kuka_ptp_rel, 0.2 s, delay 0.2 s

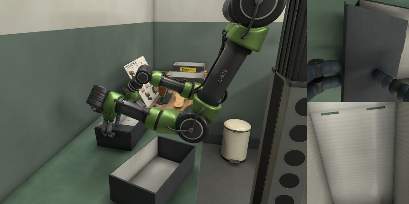R joints -11 5 105 -10 -71 -165, 552 -151 73, 1 0 -100, -100 8 -1, 126, tips 0 -106 124, 12 104 128, -12 101 129. L joints -6 16 89 56 -93 99, 566 41 84, 6 -28 -96, -8 -96 27, 40, tips 0 29 129, 12 -28 130, -12 -28 130. Torso joints 642. Base. Camera 186 905 552, 22 -91 -34, -97 -23 0

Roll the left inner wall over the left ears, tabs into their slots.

R: PTP_REL {A1 0.08, A2 0.23, A3 -0.42, A4 0.07, A5 0.09, A6 -0.06}
R: SET_thumb({thumb_x 0.0, thumb_y 1.2, thumb_z 0.7})
L: PTP_REL {A1 1.61, A2 0.21, A3 -4.28, A4 2.96, A5 1.05, A6 -3.93}
L: GRIP(40.2)
